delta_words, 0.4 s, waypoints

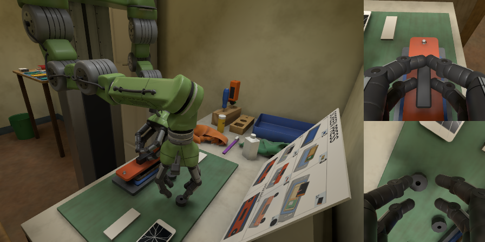R 6 369 396, 0 100 0, -100 0 8, 28, tips 18 -22 147, 18 22 147, -18 22 147, -18 -22 147. L -107 339 514, -46 63 -63, -81 0 59, 0, tips 18 7 143, 18 -4 141, -18 -16 146, -18 15 146. Base. Camera 430, 2 40 92, 100 -4 0

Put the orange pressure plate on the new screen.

R up 1 open 1t500500500i500500500m500500500r500500500 L down 10t500499499i500502499m500514494r500486494 B499500500
